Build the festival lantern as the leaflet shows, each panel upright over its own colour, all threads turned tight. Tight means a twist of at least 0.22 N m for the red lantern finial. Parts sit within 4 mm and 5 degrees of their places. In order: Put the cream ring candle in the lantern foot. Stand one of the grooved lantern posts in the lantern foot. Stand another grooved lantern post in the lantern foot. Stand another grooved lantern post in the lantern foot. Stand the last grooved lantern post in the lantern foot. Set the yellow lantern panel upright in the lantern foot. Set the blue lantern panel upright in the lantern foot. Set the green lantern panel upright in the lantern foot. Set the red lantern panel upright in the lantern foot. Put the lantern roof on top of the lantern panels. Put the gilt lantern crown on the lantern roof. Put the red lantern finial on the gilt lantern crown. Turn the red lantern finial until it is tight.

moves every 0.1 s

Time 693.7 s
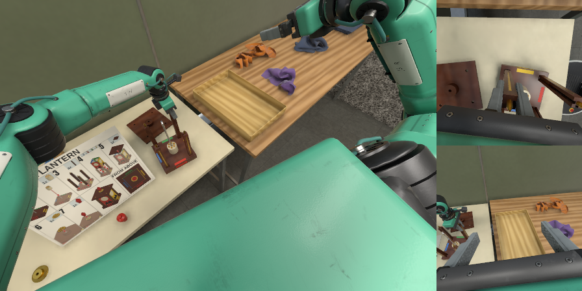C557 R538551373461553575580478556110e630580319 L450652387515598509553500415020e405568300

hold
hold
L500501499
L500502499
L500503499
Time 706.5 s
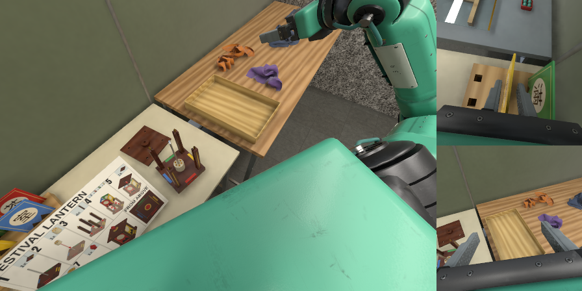C557 R539552373462553575580478556110e630583320 L298663253464579450419500558015e341562210

hold
L501499500
L501498500
L501487499
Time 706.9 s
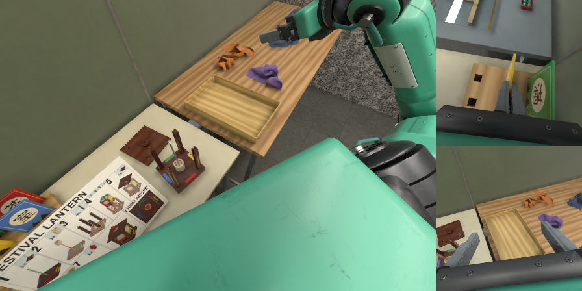C557 R539552373462553575580478556110e630582319 L298662253464579450419500558003e341562210

L502473499500501500500
L507462501500503500500
L513458503500505500500
L523460508499509501500e500485485
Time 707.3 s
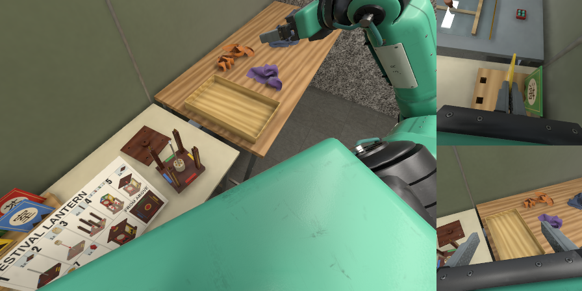C557 R539552373462553575580478556110e630583320 L301646254461579453423500563003e341556202

L533463513499513501500e502487490
L537465518499514501500e501489493
L538467521499515500500e500492498
L538469524500515499500e500491503
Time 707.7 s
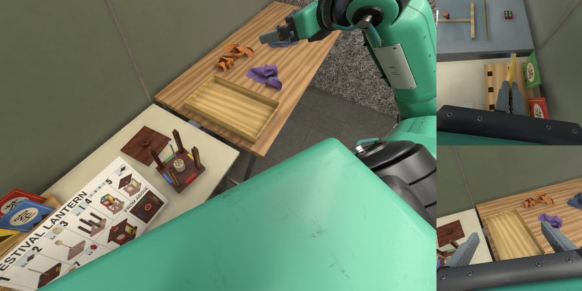C557 R539552373462553575580478556110e630583319 L318632263450578462439500579003e341552198

L537471526501514499500e500490511
L537472528501514499500
L537473530500515499500
L536474532500514498500
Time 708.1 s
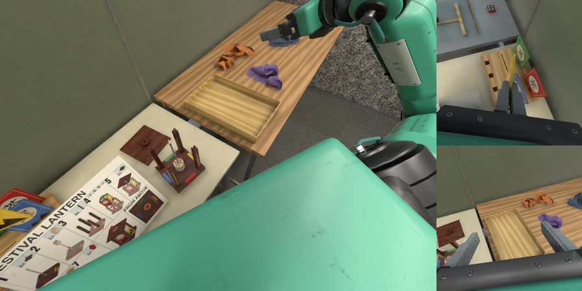C557 R539551373462553575580478556110e631581320 L334618276445579474458500591003e341546202

L536476533501514498500
L537476534501514498500e501487530
L537477533501514498500e503484533
L537478534501514498500
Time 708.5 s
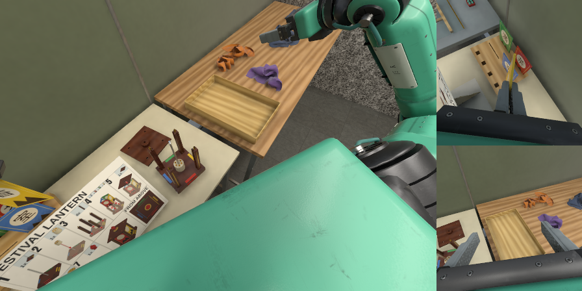C557 R539552373462553575580478556110e630583319 L350609291443581487478500598003e341542215

L537479534500513498500
L537479534500513499500
L537480534500513499500e510485538
L538480533500513499500e512484538
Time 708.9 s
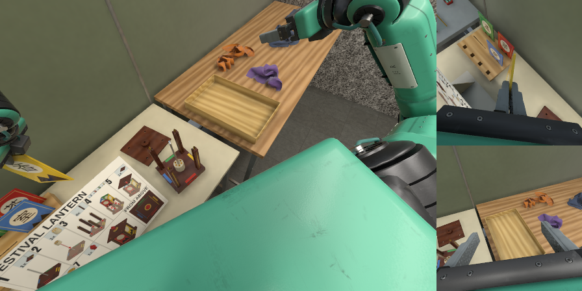C557 R539552373462553575580478556110e630583319 L365601305443582497495500600003e345536230

L539481533501513500500e514486538
L541482532501513501500
L541483531500512501500
L542484531500512501500
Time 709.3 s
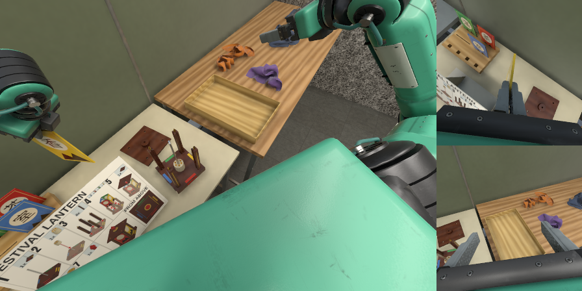C557 R539552373462553575580478556110e630582319 L385593321443582509517500599003e352530247

L543486530501512502500e523488539
L544488528501512502500e525487537
L545489526501512502500
L547491525502512503500
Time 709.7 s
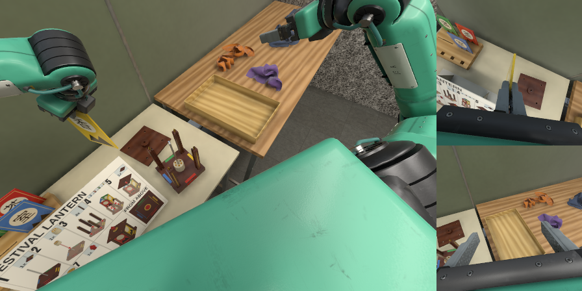C557 R539552373462553575580478556110e630583319 L405588334443579521534500594003e363525263

L548493524502512502500
L549496522501512502500
L549499520501512501500
L550504518501511501500e533500530
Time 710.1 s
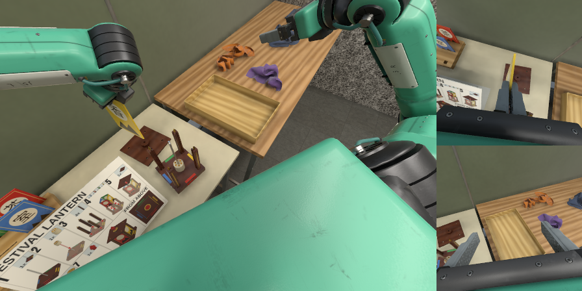C557 R539552373462553575580478556110e630582319 L428587343446578532551500586003e376524278

L550509516501511500500e535502529
L550514514501511500500
L548520513500510500500
L545525511500509499500
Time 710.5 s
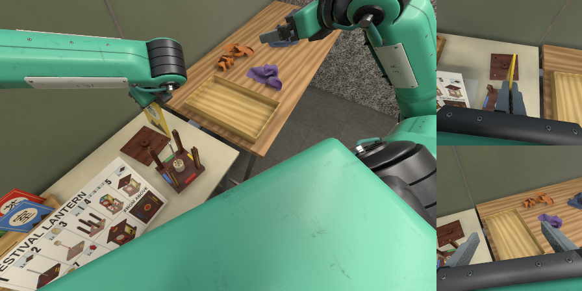C557 R538552373462553575580478556110e630582319 L450595350451577540563500577003e391527290

L543528510500508499500
L536526508500507499500
L528522505500506499500
L515513501
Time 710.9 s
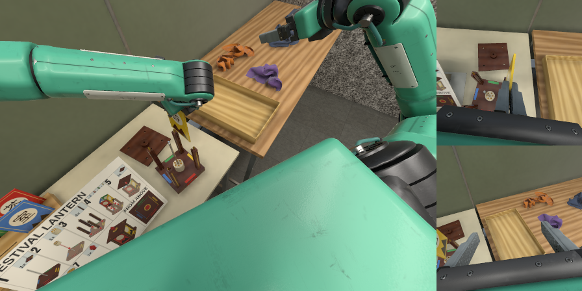C557 R538552373462553575580478556110e629582319 L464606353456578544570500571003e403534298

L504504499500501499500
hold
hold
hold
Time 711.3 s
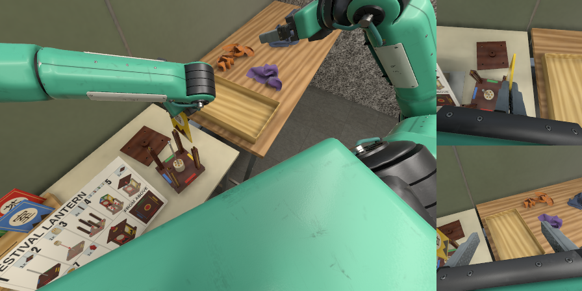C557 R538552373462553575580478556110e630582319 L465606353456578544571499571003e404535299

hold
hold
L498499498
hold
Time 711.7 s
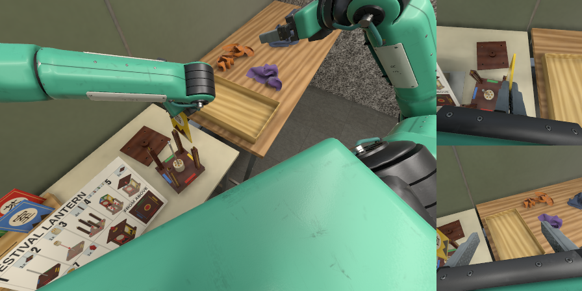C557 R538552373461553575580478556110e630582319 L464606353456578544571499571003e404535299

L499498498
hold
hold
L500507497
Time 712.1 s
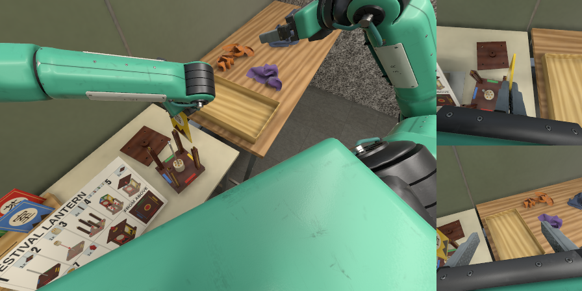C557 R538552373461553575580478556110e630582319 L464606353456578544571499571003e404535298

L500513496500501500500
L500515497
L499512498
L499506499
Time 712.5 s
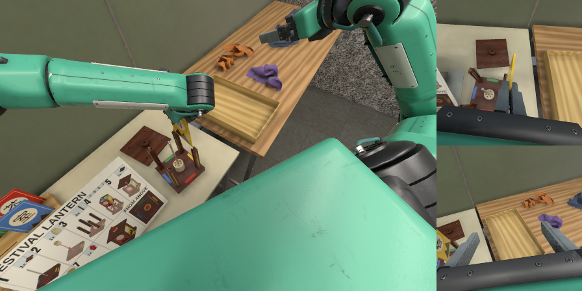C557 R538552373461553575580478556110e630582319 L464613352457578544571500570003e404539299

L500501498
Le501497500
L500499498
hold
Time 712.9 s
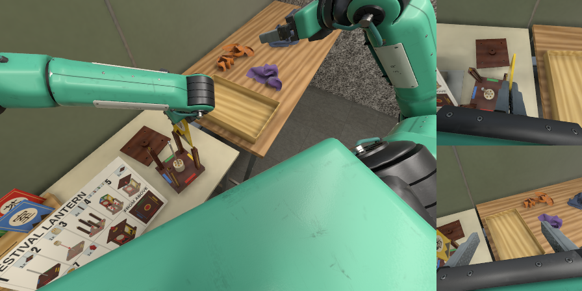C557 R538552373461553575580478556110e630582319 L464613352457578544571500570003e404538299

hold
L499500499499500499500
L499502499
L499503499
L500504499
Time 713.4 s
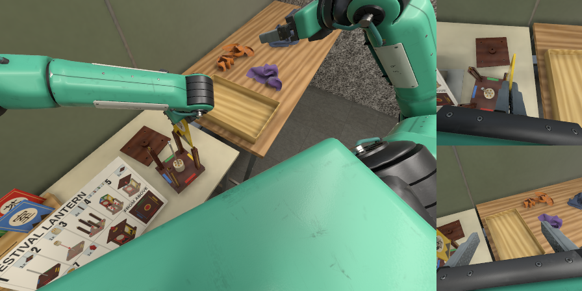C557 R538552373461553575580478556110e630582319 L464614353457579543571500570003e404539299

L500505498
L500506498
L500504498
hold
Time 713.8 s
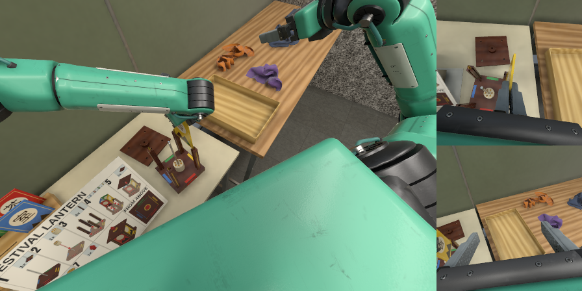C557 R538552373461553575580478556110e630582319 L465616353457579543571500570003e404541300

hold
L499511499
L499524499
L500533499
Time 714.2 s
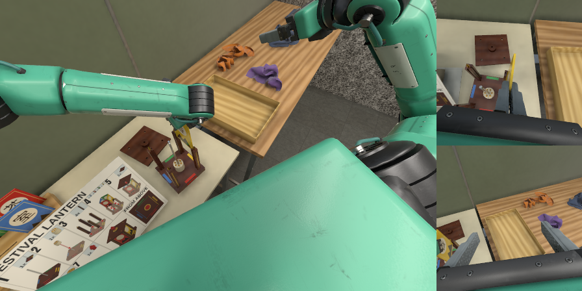C557 R538552373461553575580478556110e630582319 L464622353457579543571500570003e405544300

L500537499
L500539498
L500538498e508523503
L500538498e507523502
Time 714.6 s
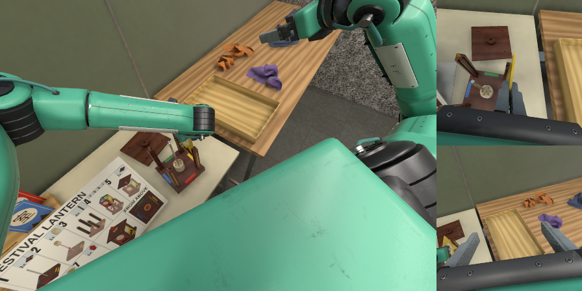C557 R538552373462553575580478556110e630582319 L465639353457579543571500570003e408555302

L500537498e509525502
L500533498e507522501
L500527499e505518500
L500519498e505514500
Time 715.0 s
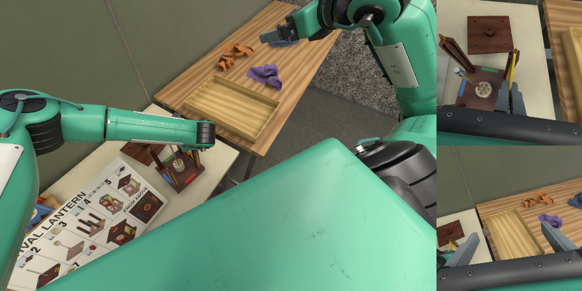C557 R538552373461553575580478556110e630582319 L465654352457579543571500570003e411564302

L500512498e504510500
Le502505500
hold
L499502499
hold
